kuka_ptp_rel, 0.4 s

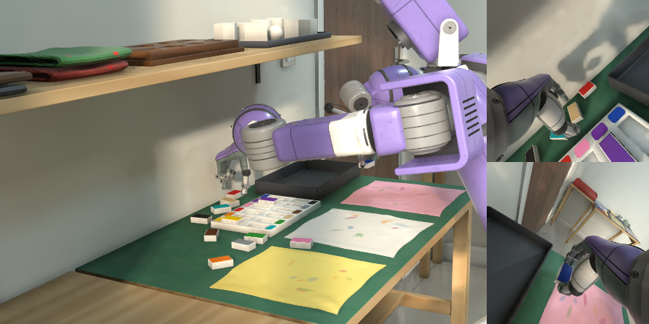R joints 132 68 -107 115 -116 108 -44, 456 -389 70, 0 1 -100, -2 -100 -1, 42, tips 15 18 124, 24 75 125, 6 75 125, -10 43 56. L joints 112 13 -83 73 45 -66 57, 671 -38 50, 6 -1 -100, -98 18 -6, 37, tips 15 -11 125, 15 -83 125, 6 -43 74, -10 -40 66. Torso joints 317. Base. Camera -379 1435 544, 55 -80 -23, -83 -56 -3

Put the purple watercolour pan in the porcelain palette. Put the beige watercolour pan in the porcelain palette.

R: GRIP(26.8)
L: PTP_REL {A1 -0.26, A2 0.14, A3 -0.02, A4 -0.06, A5 -0.17, A6 0.26, A7 -0.07}
L: GRIP(43.7)
